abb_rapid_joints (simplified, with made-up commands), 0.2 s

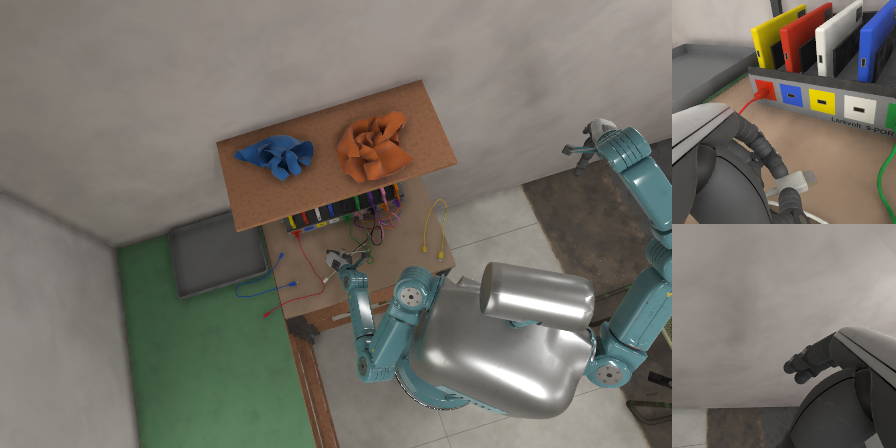R joints 136 6 -80 61 -90 102 -125, 472 -23 654, 0 0 -100, 100 0 0, 96, tips 15 -12 123, 21 106 124, 4 106 125. L joints -46 2 40 122 2 -42 85, 154 533 48, 50 2 -87, 4 -100 1, 4, tips 18 -34 106, 19 -60 108, 7 -45 63. Torso joints 407. Base. Camera -202 248 1653, 27 21 -94, 39 -92 -9
T_ROB_R: MoveAbsJ [136.2,6.3,-80.0,61.2,-90.0,102.1,-124.7], v10, fine, tool0;
T_ROB_R: g_MoveTo 96.0;
T_ROB_R: Set_thumb [15.0,-12.0,123.1];
T_ROB_R: Set_index [21.2,105.6,124.3];
T_ROB_R: Set_middle [4.0,106.3,125.3];
T_ROB_L: MoveAbsJ [-46.4,1.6,39.8,121.9,2.2,-42.2,84.9], v10, fine, tool0;
T_ROB_L: g_MoveTo 3.9;
T_ROB_L: Set_thumb [18.0,-33.7,106.1];
T_ROB_L: Set_index [18.5,-60.1,107.6];
T_ROB_L: Set_middle [6.5,-45.0,63.3];
Set_torso [406.6];
Set_base [0.0,0.0,0.0];

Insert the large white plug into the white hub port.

T_ROB_R: MoveAbsJ [136.1,6.3,-80.0,61.3,-90.0,102.1,-124.6], v10, fine, tool0;
T_ROB_L: MoveAbsJ [-50.8,7.7,35.2,121.9,-3.1,-42.6,97.3], v150, fine, tool0;
T_ROB_L: g_MoveTo 0.0;
T_ROB_L: Set_thumb [18.3,-37.3,104.5];
T_ROB_L: Set_index [19.1,-56.4,105.9];
T_ROB_L: Set_middle [6.6,-45.0,63.0];
